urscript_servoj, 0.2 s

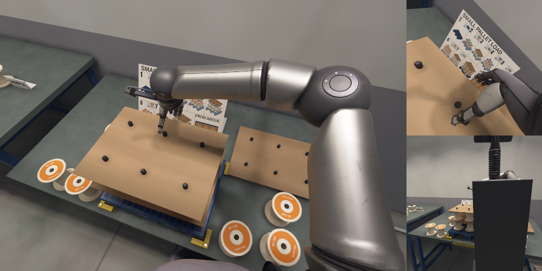R joints 112 7 71 90 -89 -65 99, 481 142 310, -24 25 -94, 95 -16 -29, 81, tips 13 -12 102, 18 91 103, 3 92 105, -11 92 101. Torso joints 835. Base. Camera 123 4 757, 57 4 -82, 7 -100 0
servoj([1.9602, 0.1282, 1.2353, 1.5737, -1.5563, -1.1329, 1.7199])
rq_move(0)
set_thumb([0.013, -0.012, 0.102])
set_index([0.018, 0.091, 0.103])
set_middle([0.003, 0.092, 0.105])
set_ring([-0.011, 0.092, 0.101])
set_torso([0.835])
set_base([0.000, 0.000, 0.0000])

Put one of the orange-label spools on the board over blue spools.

servoj([1.9651, 0.1286, 1.2396, 1.5724, -1.5508, -1.1373, 1.7164])
set_thumb([0.013, -0.009, 0.103])
set_index([0.018, 0.086, 0.104])
set_middle([0.003, 0.087, 0.105])
set_ring([-0.011, 0.088, 0.102])
set_base([0.000, 0.000, 0.0001])
